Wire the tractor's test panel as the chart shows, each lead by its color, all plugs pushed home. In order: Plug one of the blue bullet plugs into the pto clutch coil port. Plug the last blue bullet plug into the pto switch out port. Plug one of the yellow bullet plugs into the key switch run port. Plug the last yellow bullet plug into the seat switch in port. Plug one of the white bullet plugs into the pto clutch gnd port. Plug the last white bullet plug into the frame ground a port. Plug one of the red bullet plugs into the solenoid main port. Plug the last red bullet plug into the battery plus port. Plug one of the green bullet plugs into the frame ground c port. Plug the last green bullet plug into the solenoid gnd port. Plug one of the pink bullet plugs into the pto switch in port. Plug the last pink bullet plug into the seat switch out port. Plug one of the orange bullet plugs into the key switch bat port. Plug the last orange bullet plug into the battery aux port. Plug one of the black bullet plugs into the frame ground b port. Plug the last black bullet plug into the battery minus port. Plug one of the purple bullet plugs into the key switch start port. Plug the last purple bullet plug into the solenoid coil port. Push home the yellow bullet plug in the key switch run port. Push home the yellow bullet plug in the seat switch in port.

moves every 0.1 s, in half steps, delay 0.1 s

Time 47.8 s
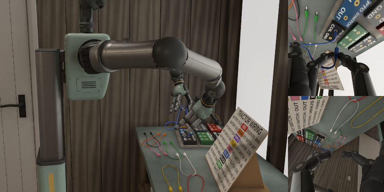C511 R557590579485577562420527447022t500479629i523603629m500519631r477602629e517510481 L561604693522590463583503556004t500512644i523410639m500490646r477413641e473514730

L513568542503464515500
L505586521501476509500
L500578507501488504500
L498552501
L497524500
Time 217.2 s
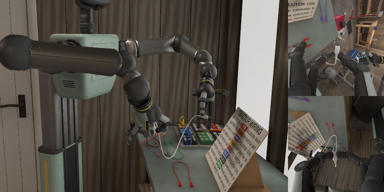C511 R511579513525577559404527506005t500485629i523591638m500508631r477591638e417509462 L558578564477567429481425436004t500513644i523422645m500491646r477411640e545508685

R543530597 L505524619520484522500t500475487m500539471
R543530597e581498507 L503524613523482523500
R543530597e587500513 L503524610526480523500
R542530595e591506519 L502524608526480523500
R544530594e591514522 L502524608528478522500
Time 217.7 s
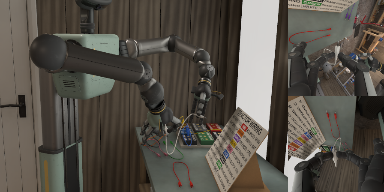C511 R523588539525577559404527506005t500485629i523591638m500508631r477591638e440510465 L560585595474575440508439421004t500513644i523422645m500491646r477411640e538508701

R544530594e592518531 L503522605529476521500
R542530595e592518538 L502522604529476521500e483488524
R544530594e592520541 L503522603529474521500
R544530594e591524551 L504520604531474520500
R541532593e587524554 L503524605530474518500
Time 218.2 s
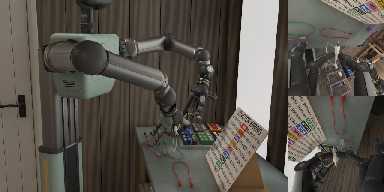C511 R536597565525577559404527506005t500485629i523591638m500508631r477591638e465515475 L561592623471584455537466414004t500513644i523422645m500491646r477411640e532506710

R541530593e583528559 L503522605530474515500
R542530595e580530566 L502522608530472515500
R542530592500502497500e575530572 L503522605528474512500
R541530591 L503526605527476511500
R541528591 L503534605526478509500
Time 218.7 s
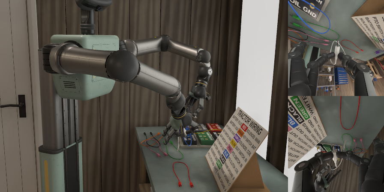C511 R548605591526577559404527506005t500485629i523591638m500508631r477591638e485522494 L563598653469590469561494421004t500513644i523422645m500491646r477411640e527508716

R539530587 L501552599525478507500
R531520569 L500578570519482506500
R519512545 L499600540514488502500
R508506519 L499586513508496501500
L497558500e520530484
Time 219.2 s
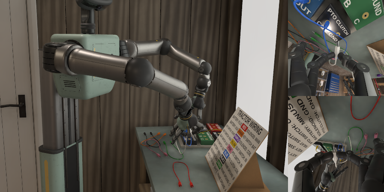C511 R556611607526577559404527507005t500485629i523591638m500508631r477591638e494528508 L563621670467592479571509430004t500513644i523422645m500491646r477411640e529514715

L495528496
L496508501t500474486m500538473
hold
hold
hold
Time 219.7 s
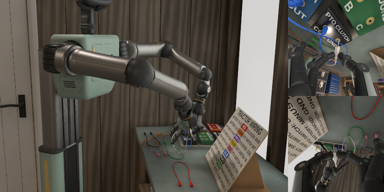C511 R556611607526577559404527507005t500485629i523591638m500508631r477591638e494528508 L563624670468592479571509430004t500513644i523422645m500491646r477411640e529517714

hold
R497498495 L497496495
R495498493 L497496492
hold
hold
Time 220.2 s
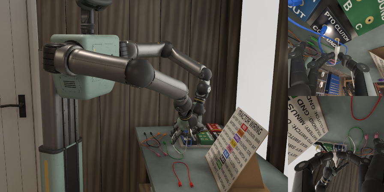C511 R556611606526577559404527507005t500485629i523591638m500508631r477591638e494528508 L563624669468592479571509430004t500513644i523422645m500491646r477411640e529517714

hold
L496500501497498500500
L495504503494498502500
L495510506489498505500
L496514508487498506500
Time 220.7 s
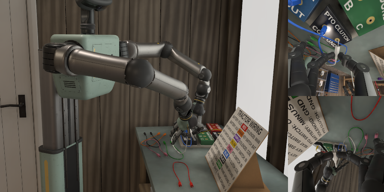C511 R556611606526577559404527507005t500485629i523591638m500508631r477591638e494528508 L563625670466591475571507430004t500513644i523422645m500491646r477411640e529518714

L496512505e504518495
L496506501497500502500e505514494
L496506501e507510493
L497508500
L499508498
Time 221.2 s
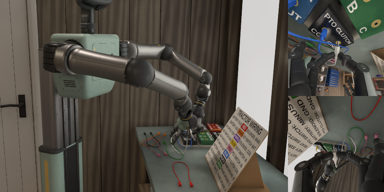C511 R556611606526577559404527507005t500485629i523591638m500508631r477591638e494528508 L562628670464589471572506430004t500513644i523422645m500491646r477411640e529521714

L496506498
L496504498
L497500500
hold
hold
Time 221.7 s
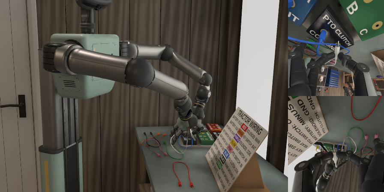C511 R556611606526577559404527507005t500485629i523591638m500508631r477591638e494528508 L563629670464589471572506430004t500513644i523422645m500491646r477411640e530522713

hold
hold
hold
L496498501
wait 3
L497488500
L497478500
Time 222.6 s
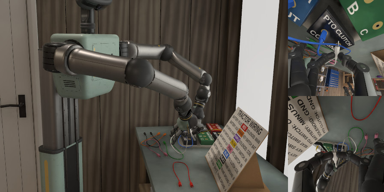C511 R556611606526577559404527507005t500485629i523591638m500508631r477591638e494528508 L562629671464589471572506430004t500513644i523422645m500491646r477411640e529521714

L496468498
L496466498
L497476500
hold
hold
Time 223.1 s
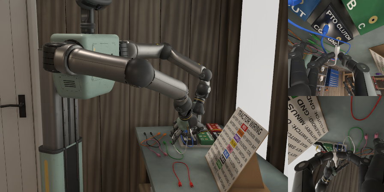C511 R556611606526577559404527507005t500485629i523591638m500508631r477591638e494528508 L562623671464589471572506431004t500513644i523422645m500491646r477411640e528519716

hold
L498482497502494499500
L503466493500486497500
L521470481499474496500
L537484469499466496500
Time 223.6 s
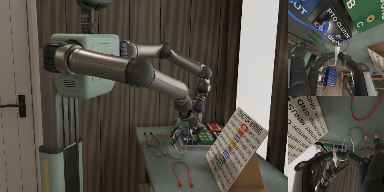C511 R556611606526577559404527507005t500485629i523591638m500508631r477591638e494528508 L565618669469589468579505439004t500513644i523422645m500491646r477411640e525519718

L544494462498460497500
L546500461498458497500
L545502464495456496500
L544502465495456496500
L542506466493458497500
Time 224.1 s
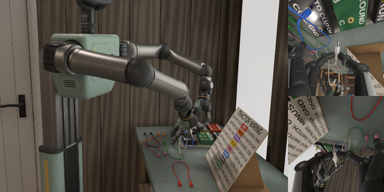C511 R556611606526577559404527507005t500485629i523591638m500508631r477591638e494528508 L578619659486589457596502474004t500513644i523422645m500491646r477411640e525521718

L540516467492462499500
L528540481493468497500
L515558494494476499500e506522491
L505554504e508518487
L499534506e509514489
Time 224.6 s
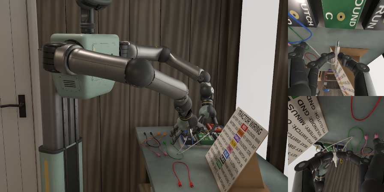C511 R556611606526577559404527507005t500485629i523591638m500508631r477591638e494528508 L586630654498587450600501498004t500513644i523422645m500491646r477411640e527526717

L495518503500500497500e505506494
hold
hold
hold
L500496507
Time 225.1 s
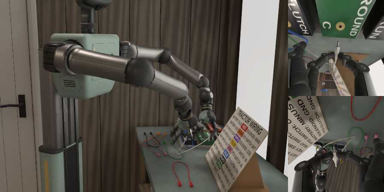C511 R556611606526577559404527507005t500485629i523591638m500508631r477591638e494528508 L585632655499587450600500499004t500513644i523422645m500491646r477411640e527526716

L501496516
L500494514502498499500
L499492508504498499500
L496488505507500500500
L497488507507500500500
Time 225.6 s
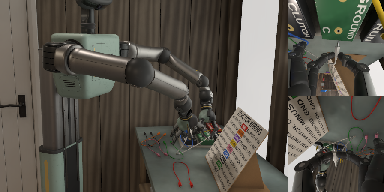C511 R556611606526577559404527507005t500485629i523591638m500508631r477591638e494528508 L586631658500588452600500499004t500513644i523422645m500491646r477411640e526525717

L497488509510500500500
L496488512510500500500
L496490512510500500500
L498492514510500500500
L498494511507500500500
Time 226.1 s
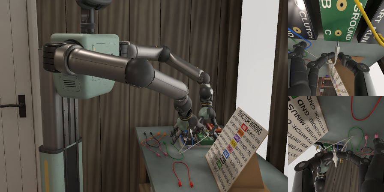C511 R556611606526577559404527507005t500485629i523591638m500508631r477591638e494528508 L586629661500592460600500499004t500513644i523422645m500491646r477411640e526523717

L497496509504500499500
L496496508
L496496505503500500500
L497498502
hold
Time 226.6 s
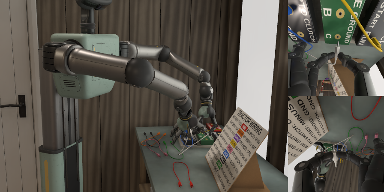C511 R556611606526577559404527507005t500485629i523591638m500508631r477591638e494528508 L586628664499593463600500499004t500513644i523422645m500491646r477411640e526523717

L499498498
hold
L498496497
L496494483
L498494470498500501500
L503502459489500512500
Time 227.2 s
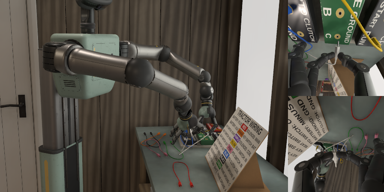C511 R556611606526577559404527507005t500485629i523591638m500508631r477591638e494528508 L586628662499593463600500499004t500513644i523422645m500491646r477411640e527523716

L509512460480500524500
L507522475480500524500
L503526493484498516500
L497520502
L493508505498500501500
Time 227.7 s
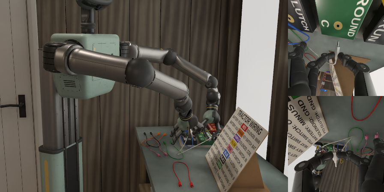C511 R556611606526577559404527507005t500485629i523591638m500508631r477591638e494528508 L588634655485585450599517499004t500513644i523422645m500491646r477411640e534529707

L496500508
L498498511
L499498508
L499496506
L499494508
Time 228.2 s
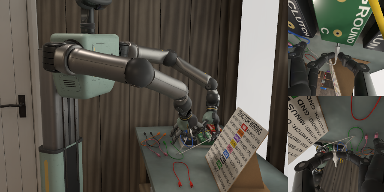C511 R556611606526577559404527507005t500485629i523591638m500508631r477591638e494528508 L588634657485585450599517498004t500513644i523422645m500491646r477411640e534529707

L498494511
L496492512503500500500
L498492514506500501500
L499492513512502499500
L499492513516502499500
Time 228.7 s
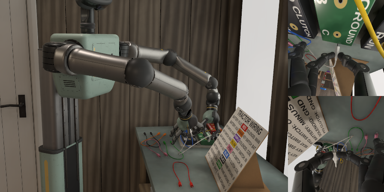C511 R556611606526577559404527507005t500485629i523591638m500508631r477591638e494528508 L588633660484586452598517499004t500513644i523422645m500491646r477411640e534527707

L497490509517502500500
L497492509517502500500
L498492504
hold
hold
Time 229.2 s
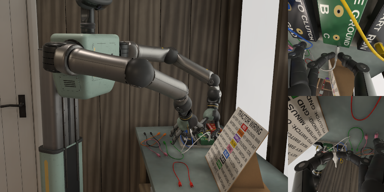C511 R556611606526577559404527507005t500485629i523591638m500508631r477591638e494528508 L588632662484591463599517499004t500513644i523422645m500491646r477411640e536525705

R497498500 L496498505
L497500507
L497500507
L496498505
L496498505
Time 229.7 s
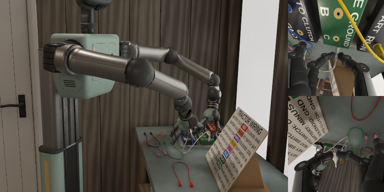C511 R556611606526577559404527507005t500485629i523591638m500508631r477591638e494528508 L588632663484591463599517499004t500513644i523422645m500491646r477411640e535525706

L497496502
L497488495
L496474488
L496460491
L495450496502504499500
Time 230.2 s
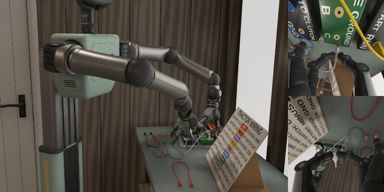C511 R556611606526577559404527507005t500485629i523591638m500508631r477591638e494528508 L588629662484591463599517499004t500513644i523422645m500491646r477411640e535523707

L484440501499516498500e498466504
L470436506498528497500e492464510
L452454512497538495500
L437478517497542495500
L429494520497542495500
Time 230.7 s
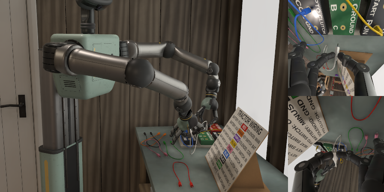C511 R556611606526577559404527507005t500485629i523591638m500508631r477591638e494528508 L579615665478591466595513473004t500513644i523422645m500491646r477411640e530516713

L429500520495542496500
L430510519494540499500
L437520517494534499500
L458530510497520500500
L483530504
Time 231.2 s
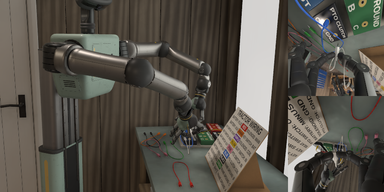C511 R556611606526577559404527507005t500485629i523591638m500508631r477591638e494528508 L563620670470591470582509444004t500513644i523422645m500491646r477411640e524518719

L497518500
L499504498
hold
hold
hold
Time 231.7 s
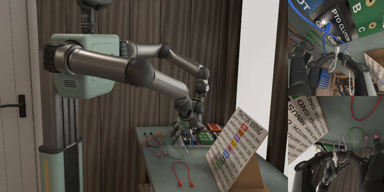C511 R556611606526577559404527507005t500485629i523591638m500508631r477591638e494528508 L563622670470591470582509443004t500513644i523422645m500491646r477411640e525518719

L496504501497500500500
L494512499494500499500
L493518500492500499500
L493522500492500499500
L496518501493498497500
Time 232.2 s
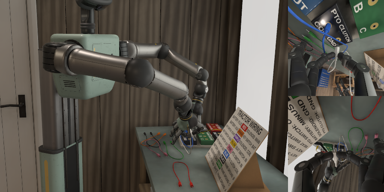C511 R556611606526577559404527507005t500485629i523591638m500508631r477591638e494528508 L562626670470589466582506443004t500513644i523422645m500491646r477411640e524520719

L496512501
L497508500
L497508500
L497508500
L497506500
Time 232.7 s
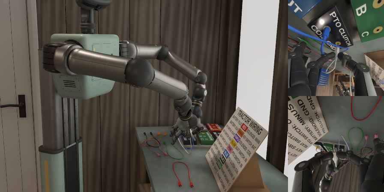C511 R556611606526577559404527507005t500485629i523591638m500508631r477591638e494528508 L562629670471589464583504444004t500513644i523422645m500491646r477411640e524521719

L497504500
hold
hold
L502502503
L505500507
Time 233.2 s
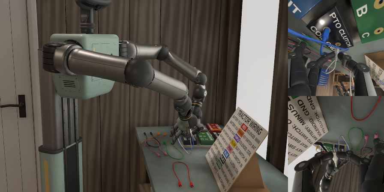C511 R556611606526577559404527507005t500485629i523591638m500508631r477591638e494528508 L562630670471589464583504444004t500513644i523422645m500491646r477411640e524521719

hold
L501502502
hold
L498500501
hold
